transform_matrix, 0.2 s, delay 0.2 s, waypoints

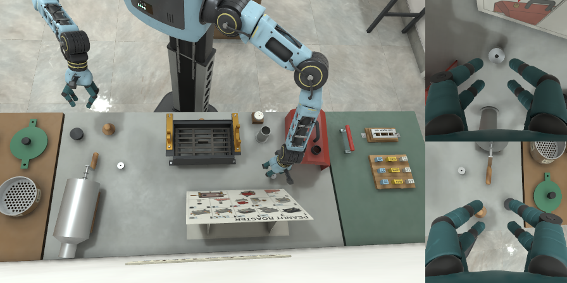R 421 -157 1079, 49 11 -87, 46 -87 15, 35, tips 19 -26 131, 19 25 131, -19 26 131, -19 -26 131. L 236 596 877, 0 0 -100, 71 -71 0, 35, tips 19 25 131, 19 -26 131, -19 -26 131, -19 26 131. Base. Camera 670 431 2026, -34 -10 -93, -47 88 8
right matrix: 0.739 0.463 0.489 0.421 0.475 -0.873 0.108 -0.157 0.477 0.153 -0.866 1.079; gripper: 0.035; thumb: 0.019 -0.026 0.131; index: 0.019 0.025 0.131; middle: -0.019 0.026 0.131; ring: -0.019 -0.026 0.131
left matrix: 0.709 0.705 -0.001 0.236 0.705 -0.709 0.001 0.596 0.000 -0.001 -1.000 0.877; gripper: 0.035; thumb: 0.019 0.025 0.131; index: 0.019 -0.026 0.131; middle: -0.019 -0.026 0.131; ring: -0.019 0.026 0.131
base: 0.000 0.000 0.000

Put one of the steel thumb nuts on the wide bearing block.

right matrix: 0.739 0.463 0.489 0.421 0.475 -0.873 0.108 -0.158 0.477 0.152 -0.866 1.079
left matrix: 0.709 0.705 -0.001 0.235 0.705 -0.709 0.001 0.596 0.000 -0.002 -1.000 0.840
base: 0.000 -0.001 0.000
